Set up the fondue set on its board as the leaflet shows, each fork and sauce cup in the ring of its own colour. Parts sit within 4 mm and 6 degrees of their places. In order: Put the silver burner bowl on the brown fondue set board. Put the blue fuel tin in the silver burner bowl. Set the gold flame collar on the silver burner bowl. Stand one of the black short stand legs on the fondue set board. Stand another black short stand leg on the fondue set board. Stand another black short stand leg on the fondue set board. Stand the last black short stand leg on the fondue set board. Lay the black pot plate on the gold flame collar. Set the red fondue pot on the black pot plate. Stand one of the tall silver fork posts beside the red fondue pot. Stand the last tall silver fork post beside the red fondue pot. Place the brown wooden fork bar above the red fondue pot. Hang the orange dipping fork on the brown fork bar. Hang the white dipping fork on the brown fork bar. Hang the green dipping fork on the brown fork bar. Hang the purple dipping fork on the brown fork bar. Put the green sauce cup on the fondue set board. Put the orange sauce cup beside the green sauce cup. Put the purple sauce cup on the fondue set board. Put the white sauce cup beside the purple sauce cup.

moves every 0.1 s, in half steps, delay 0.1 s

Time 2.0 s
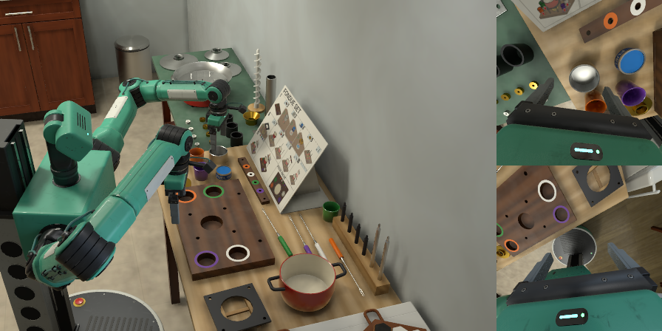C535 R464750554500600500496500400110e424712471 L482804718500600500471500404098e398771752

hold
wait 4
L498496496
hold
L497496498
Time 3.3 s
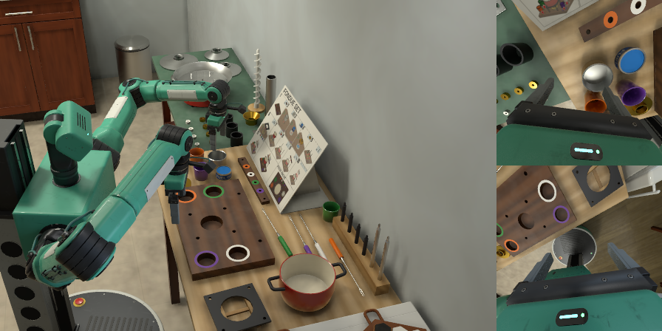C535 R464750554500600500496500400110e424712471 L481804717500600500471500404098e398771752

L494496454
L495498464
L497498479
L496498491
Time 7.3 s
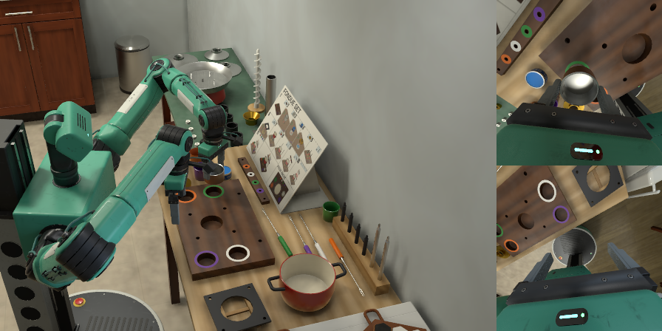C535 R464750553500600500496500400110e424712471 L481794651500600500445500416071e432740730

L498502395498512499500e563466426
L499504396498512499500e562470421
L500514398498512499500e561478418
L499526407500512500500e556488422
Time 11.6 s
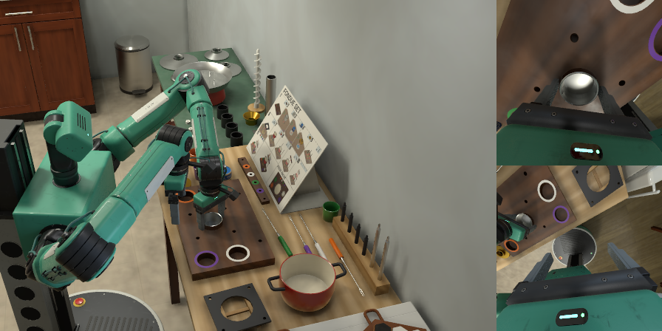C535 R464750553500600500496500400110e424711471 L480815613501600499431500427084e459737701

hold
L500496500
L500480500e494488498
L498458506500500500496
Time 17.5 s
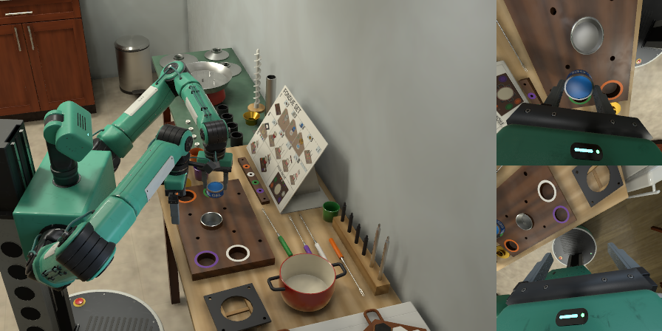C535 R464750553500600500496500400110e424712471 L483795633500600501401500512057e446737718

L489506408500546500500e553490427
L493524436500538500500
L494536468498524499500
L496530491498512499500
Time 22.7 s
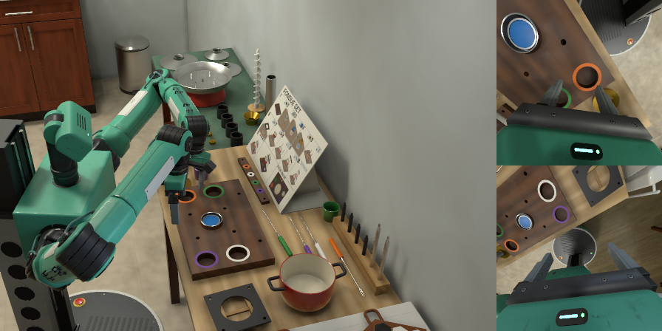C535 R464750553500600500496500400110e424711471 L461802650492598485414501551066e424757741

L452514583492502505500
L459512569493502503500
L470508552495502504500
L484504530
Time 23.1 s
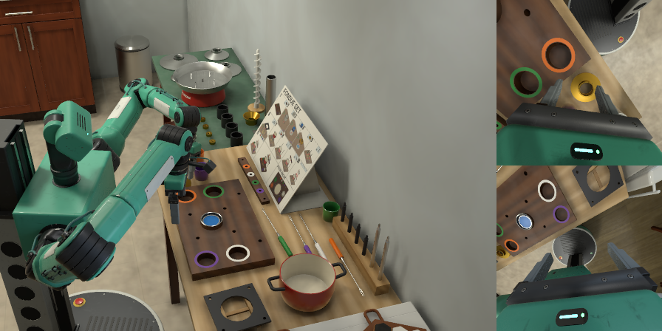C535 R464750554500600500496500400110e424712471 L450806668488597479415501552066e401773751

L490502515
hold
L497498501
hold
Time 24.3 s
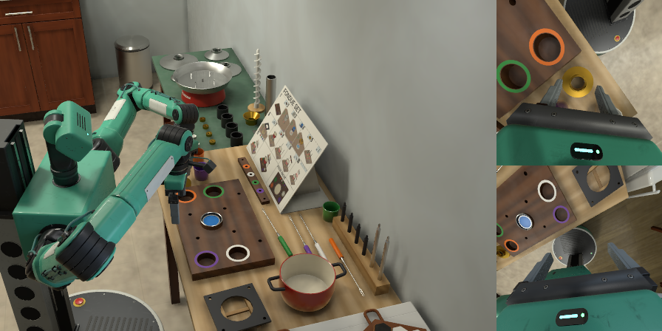C535 R464750554500600500496500400110e424711471 L448807672487597478415500553066e396776752

L499530497
L498544499
L498546499501502498500
L499534497
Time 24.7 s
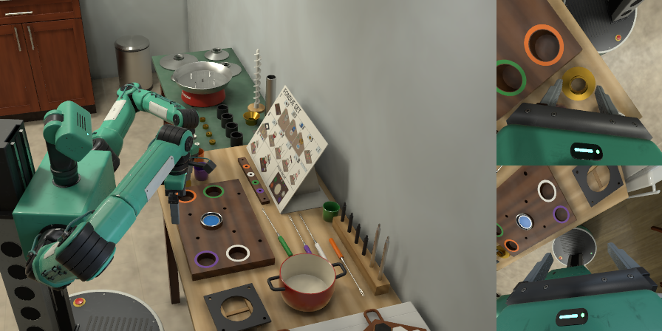C535 R464750553500600500496500400110e424711471 L448813672486597478415500553066e395777752

L499518497
L498506499
hold
hold
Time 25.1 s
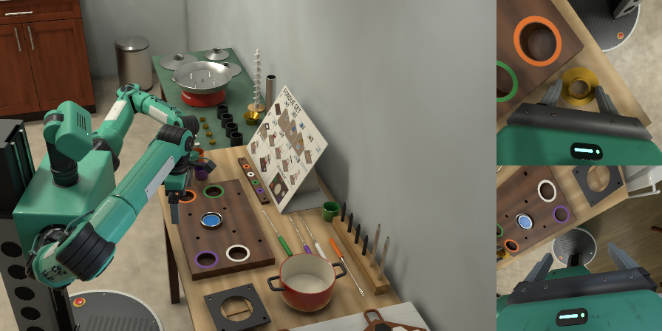C535 R464750554500600500496500400110e424711471 L448819672487597478415500553066e394778752

L498498499500500500470
hold
hold
hold
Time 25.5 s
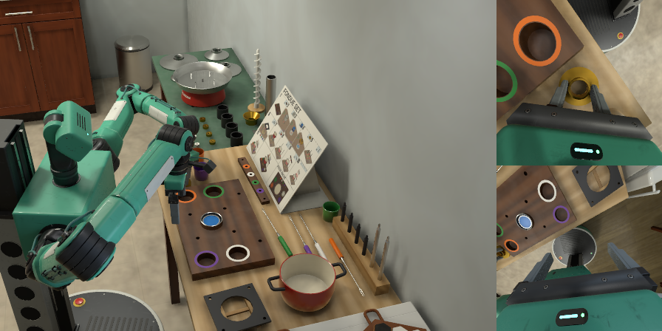C535 R464750554500600500496500400110e424711471 L448819672487597478415500553041e394778752

hold
hold
L499482497500502500494
L499460497500506500500
L501432491500516500500
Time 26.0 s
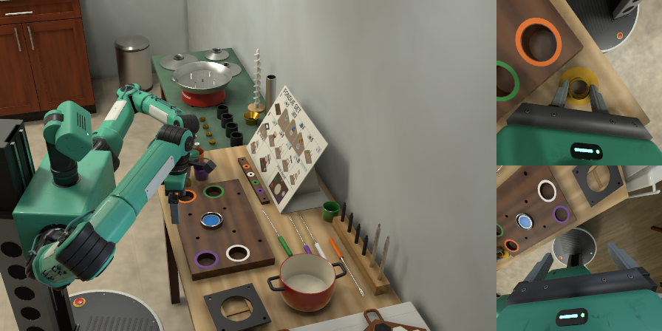C535 R464750554500600500496500400110e424711471 L448816672486597478416500554041e394778752

L506410483500526500500e549458490
L516404467500536500500e571434481
L525410449500544500500
L534432431500548500500
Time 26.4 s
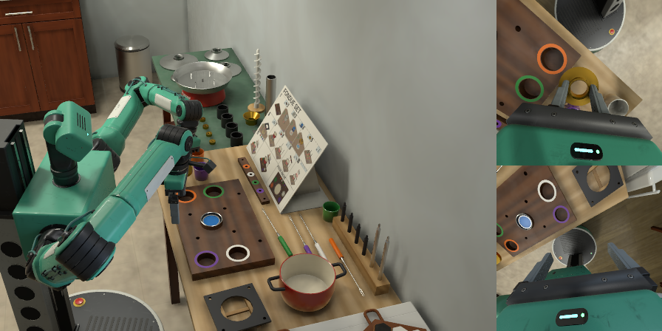C535 R464750554500600500496500400110e424712471 L451798667482597482430500571041e404769750

L539454418500548500500
L545476410500546500500
L549490408500546500500e607444423
L550502406500544500500e602452417
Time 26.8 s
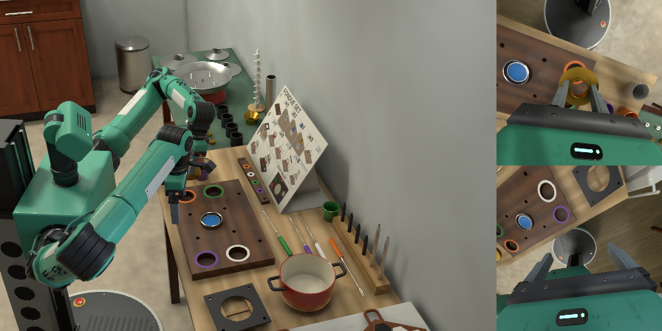C535 R464750553500600500496500400110e424711471 L460789649476597490460499592041e428753738

L549508408498542499500e596466411
L549512408498540499500
L548514409498540499500
L548522412498542499500e580498404
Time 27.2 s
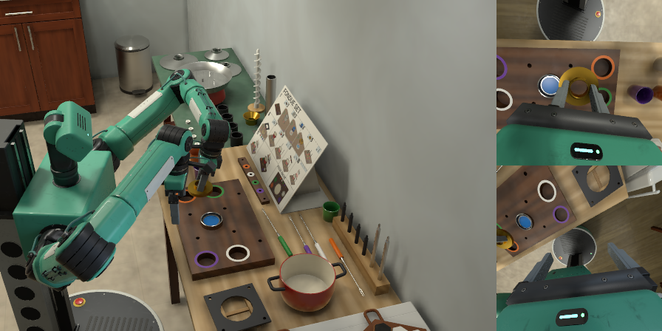C535 R464750553500600500496500400110e424711471 L471791629474597498491499600041e450745719

L546534420500542500500e569506409
L532544445501534498500e552518433
L516550470499524497500e531526465
L506538490e515520488
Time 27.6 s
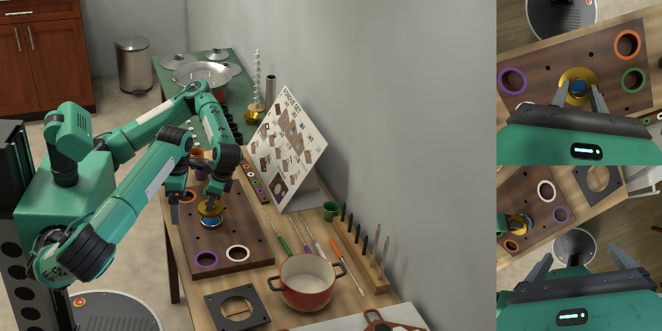C535 R464750553500600500496500400110e424711471 L480799614474596506520499598041e465746700

L500522500498504499500
hold
L499500502
hold
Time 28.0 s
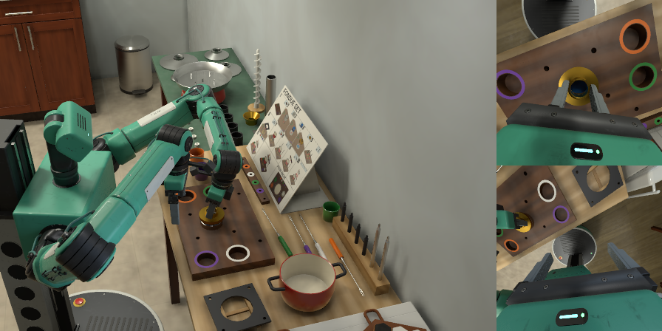C535 R464750553500600500496500400110e424711471 L480804613475597506523500597041e467749699

hold
hold
L499498502
L498498503
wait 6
L498502499
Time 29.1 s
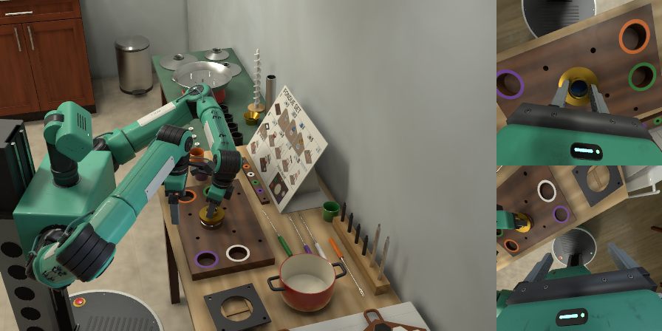C535 R464750553500600500496500400110e424711471 L480804613475597506523500597041e467749699

L497506501
L497508501
L497508501
L497510501
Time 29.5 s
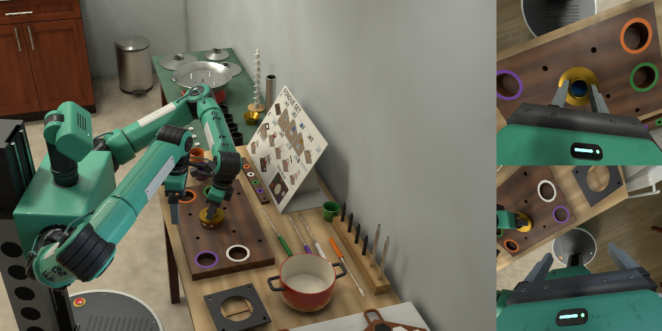C535 R464750553500600500496500400110e424711471 L480805613475597506523500597041e467750699

L497510501
L497510501
L498510499
L498510499
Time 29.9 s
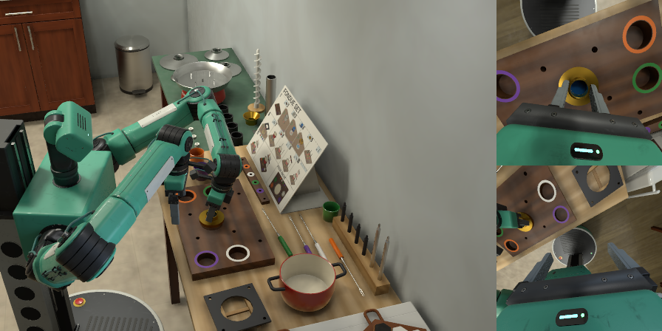C535 R464750553500600500496500400110e424711471 L480808613475597506523500597041e467751699

L498506499
hold
hold
L497502501500500500515
hold
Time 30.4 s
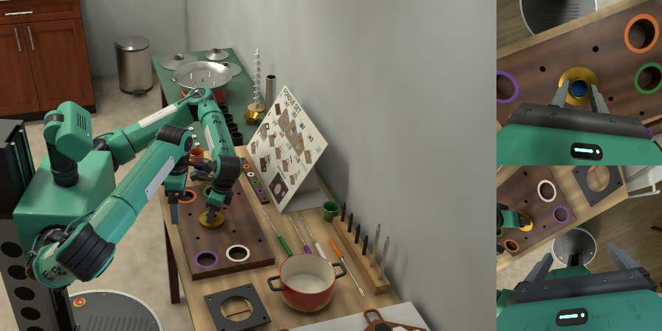C535 R464750553500600500496500400110e424711471 L480809613475597506523500597041e468752699

hold
hold
L500494500
L500480500e497486498
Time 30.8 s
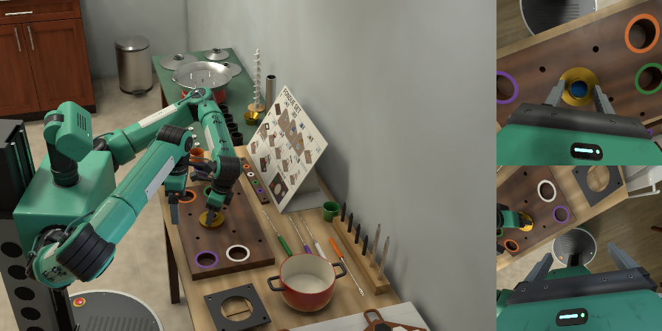C535 R464750553500600500496500400110e424711471 L480809613475597506523500597056e468752699

L500464500501494498500
L504450500505478492500
L514442500507462485480
L529452499506448483500e483458497
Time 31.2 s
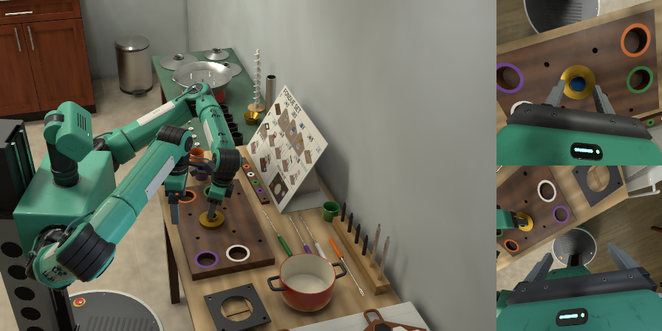C535 R464750553500600500496500400110e424711471 L481801613478597506512497599056e466748699

L542470498505440482500e486464496
L550484499505438482500e492476495
L556492497503438481500e494482494
L559498497501438479500e495484492
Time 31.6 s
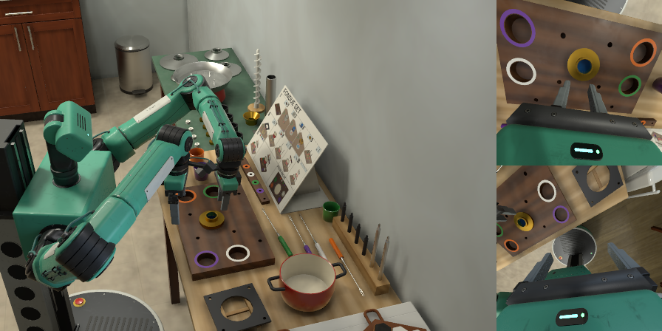C535 R464750553500600500496500400110e424711471 L491795613490599502468495594036e463740699

L562500499499438478500e497484489
L562502499499438478500e500486486
L562500499499438478500e503484481
L561500501501438479500e503484476
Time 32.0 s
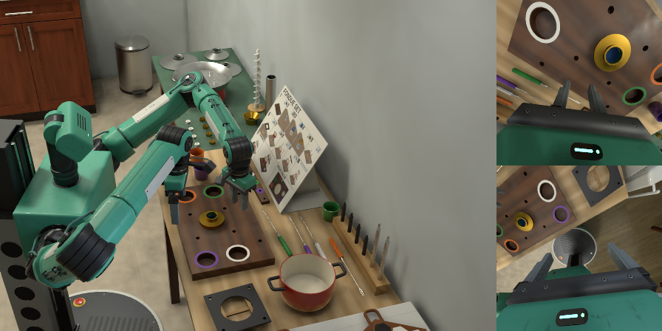C535 R464750553500600500496500400110e424712471 L505796612505600501427503569036e462736696

L561502501501438479500e506486471
L561502501499438478500e509488468
L563500502499438478500e509486463
L562500503499438478500e511488457
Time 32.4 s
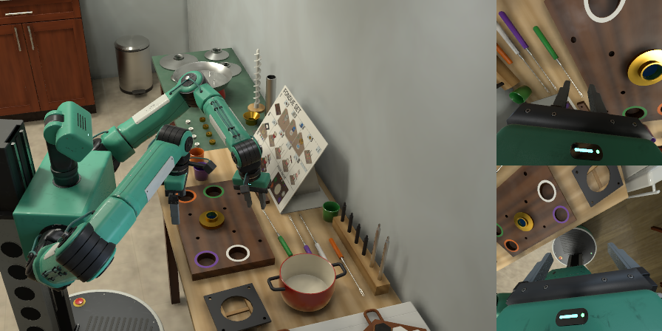C535 R464750553500600500496500400110e424711471 L519796613519598507405516528036e463733691

L560500502498438480500e513492456
L561500501492440479500e512498465
L559500500483442478500e510504476
L560502498477444476500e510508485
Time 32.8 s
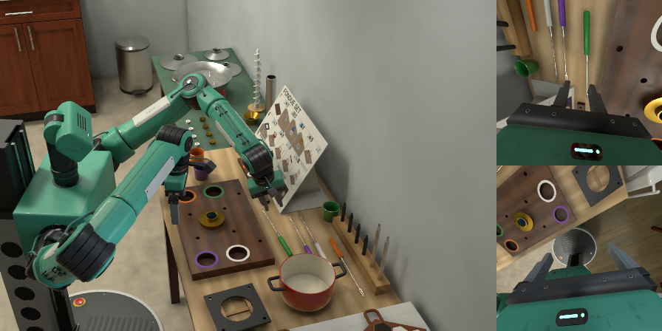C535 R464750553500600500496500400110e424711471 L533797613529595514406531483036e465730682

L560500498473446476500e511510490
L560500498471448475500e510512492
L562500499471448475500e510512488
L563498497471446475500
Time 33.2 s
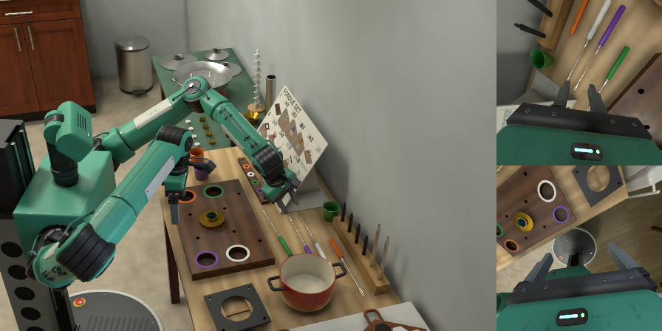C535 R464750553500600500496500400110e424711471 L547797612541591509429538441036e467732680

L562498499471446475500
L561500501472446473500
L561498501472446473500
L561498501471448475500e515512465
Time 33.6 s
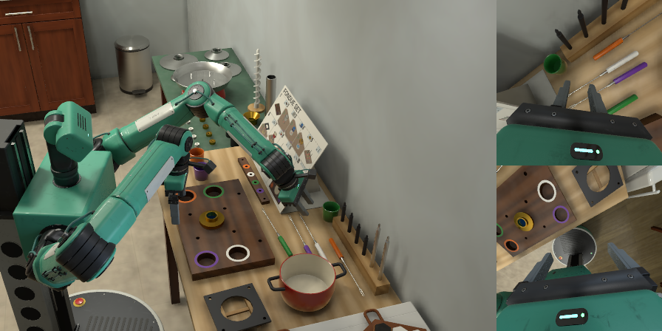C535 R464750553500600500496500400110e424711471 L561797612554584510467532411036e469734676

L560498502471448475500e516514460
L561498501471446475500e519522455
L557498500473450476500e520524453
L544498502478460479500e516520460
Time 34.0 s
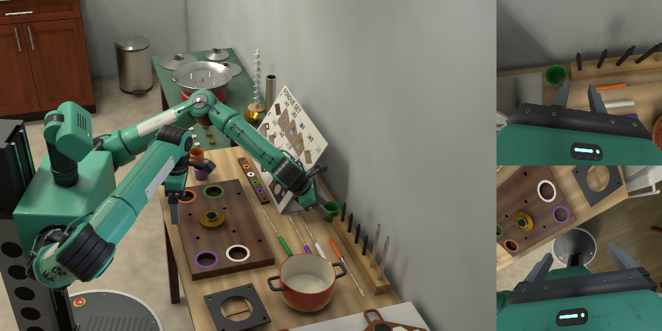C535 R464750553500600500496500400110e424711471 L575797612564575516509513401036e473738668

L531496503484470485500
L518496502489480491500
L508498503494490494500
hold
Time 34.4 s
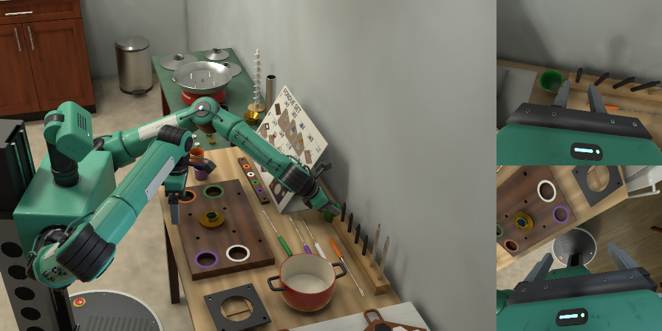C535 R464750553500600500496500400110e424711471 L581797612567571521530500404036e475741661

L499498502
hold
hold
L508506505
L520516513
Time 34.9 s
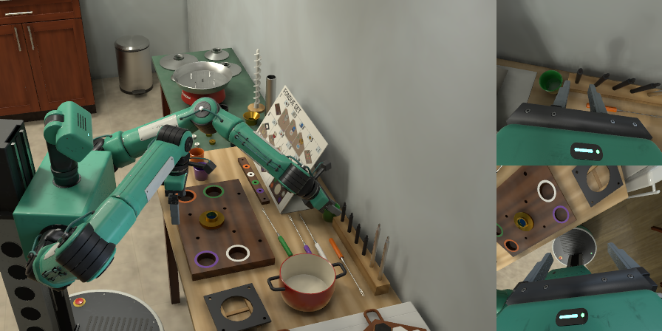C535 R464750553500600500496500400110e424711471 L582798612568571521530500405036e475741661

L533522516
L537522516
L527514510
L513506506
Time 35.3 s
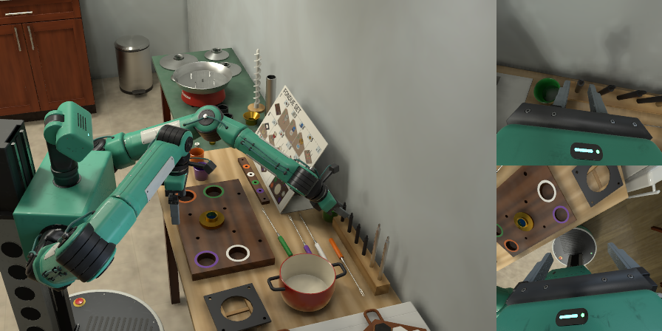C535 R464750553500600500496500400110e424711471 L589803615567571521530500405036e478747659

L503500502
hold
hold
L499498502500500500464
hold
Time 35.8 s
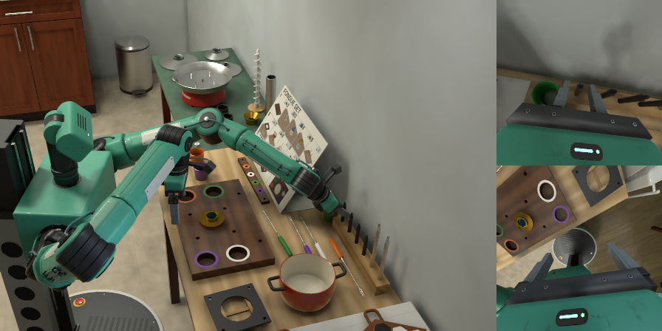C535 R464750553500600500496500400110e424711471 L590803616567571521530500405036e478749658

hold
hold
hold
hold
L497482501
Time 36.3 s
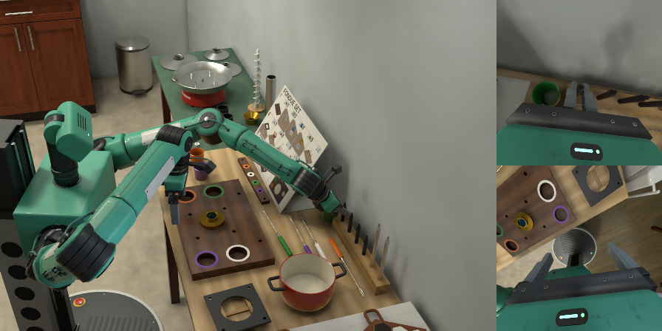C535 R464750553500600500496500400110e424711471 L591803616567571521530500405011e478749658

L497466501
L497452501e494484491
L493446503e492478495
L476436504e484464511
